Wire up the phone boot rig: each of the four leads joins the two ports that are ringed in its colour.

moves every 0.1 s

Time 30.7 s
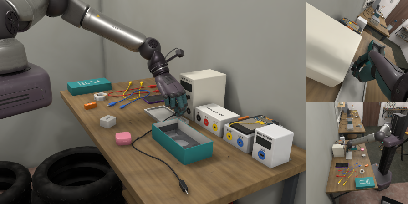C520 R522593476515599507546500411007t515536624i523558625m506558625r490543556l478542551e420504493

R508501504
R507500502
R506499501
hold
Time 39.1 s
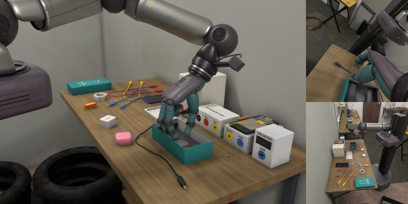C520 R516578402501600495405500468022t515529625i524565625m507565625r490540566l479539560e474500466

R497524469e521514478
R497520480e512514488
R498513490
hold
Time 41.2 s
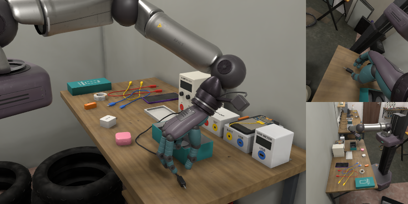C520 R516593390501600497404500473022t515529625i524565625m507565625r490540566l479539560e482508458

R499522494500499499500
R499517497
R499512498
hold
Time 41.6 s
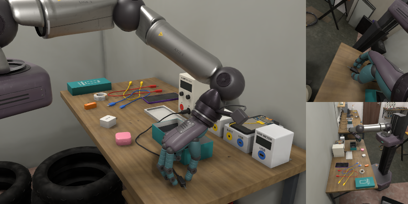C520 R516599389501600496404500472022t515529625i524565625m507565625r490540566l479539560e483511457

R499502500
hold
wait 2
Rt500505500i500495500m500495500
R499500499
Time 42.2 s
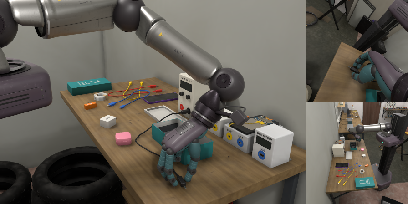C520 R516599389501600496404500472017t515531625i524563625m507563625r490540566l479539560e483512457

Rt500506500i500495500m500495500
Rt500506500i500495500m500495500
R499500500t500506499i500495500m500495500
R499499500t500502499m500495500
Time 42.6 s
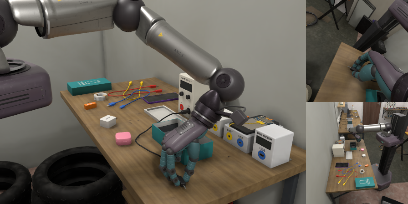C520 R516599389501600496404500472009t515534625i524558626m507558626r490540566l479539560e483512457

R499492500t500510497i499496498m499497498r500500499l500500499
R500482501t501519493i498493496m499494496r500500497l500500497e497494504
R500466503500499500500t503526490i498490496m499491495
R499453505500498500500m499490495r500500497
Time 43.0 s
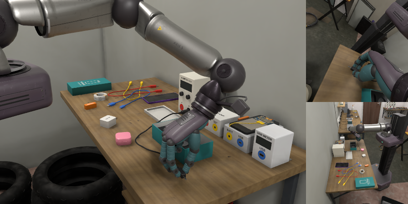C520 R516592389501600496404500471007t515537624i524558625m506558625r490540563l479539557e482509458

R499442508499493500500t503522491i498489496r500500497l501501497
R499436510498488499500
R500434511497481499500r500500497e470467527
R500433512496476498500r500500497l500500498
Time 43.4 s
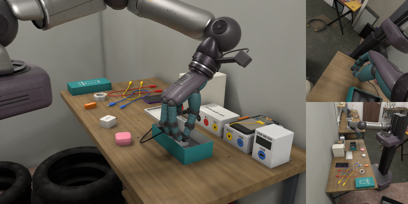C520 R516569393504600494410501456007t515537624i523558625m506558625r491540560l479540555e475497465

R499433514495473498500
R499434516495471497500m500489495r499501498l500500498
R499435519496471497500
R500438524496471497500e448470523
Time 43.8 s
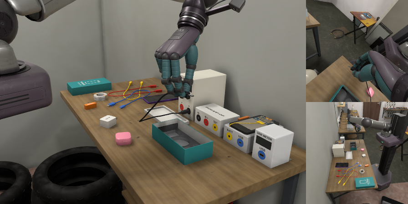C520 R517546399510599492431501428007t515537624i523558625m507558625r490541558l479540553e459484474

R502446534496471496500r500501499l500501499
R503458545496471496500
R503477555497471495500
R503497560498472495500r500501499l500501499
